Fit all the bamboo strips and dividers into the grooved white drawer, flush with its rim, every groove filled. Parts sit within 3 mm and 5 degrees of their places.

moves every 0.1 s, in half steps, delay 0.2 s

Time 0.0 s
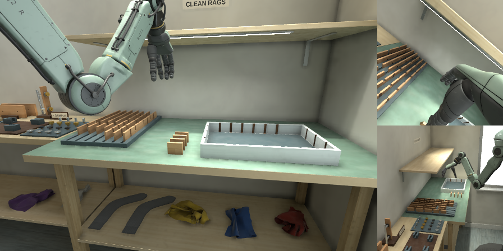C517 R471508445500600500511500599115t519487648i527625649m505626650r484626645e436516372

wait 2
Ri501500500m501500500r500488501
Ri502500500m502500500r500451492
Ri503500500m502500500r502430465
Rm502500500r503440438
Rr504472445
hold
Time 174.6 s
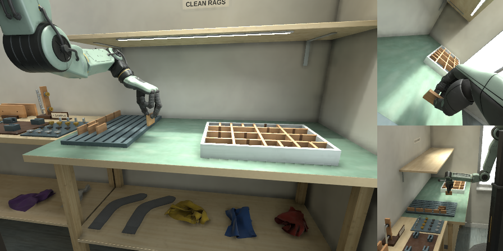C517 R463547446508600496599491486004t520543648i531566650m508566649r486546570e421490363

R619500471498500496500
R619500469
R617500468
R617500470
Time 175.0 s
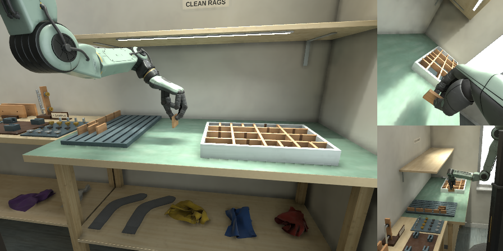C517 R490547439508599494599491486004t520543648i531566650m508566649r486546570e426490361

R617500472498500498500
R619500471
R619500471498500496500
R611500472
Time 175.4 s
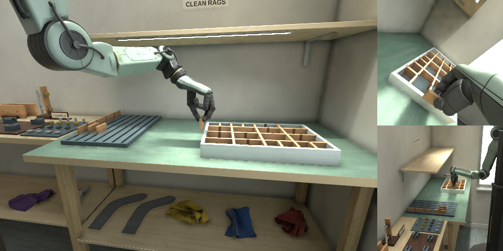C517 R516547431509599493599491486004t520543648i531566650m508566649r486546570e434489363

R603500474
R589500479
R573502483498500498500
R552508490
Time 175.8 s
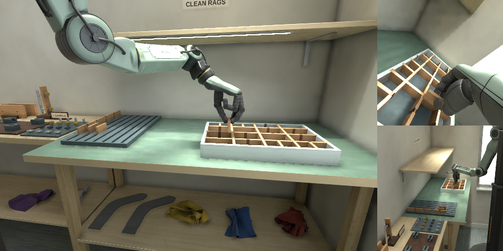C517 R541547424509599492598490486004t520543648i531566650m508566649r486546570e445485367

R534512495
R516508497
hold
R498500500
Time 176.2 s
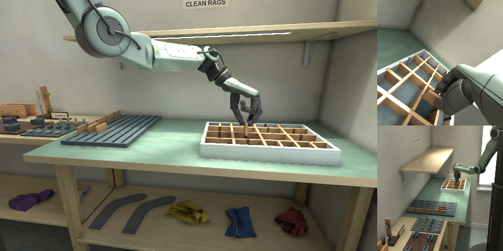C517 R553549421510599491598489486004t520543648i531566650m508566649r486546570e453482370

hold
hold
R502500500502500504500
R504500500502500510500
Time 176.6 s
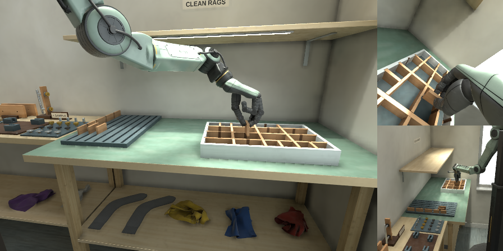C517 R554549421510599491598489486004t520543648i531566650m508566649r486546570e453482370

R504504500
R502506500
R500506500
R500506500
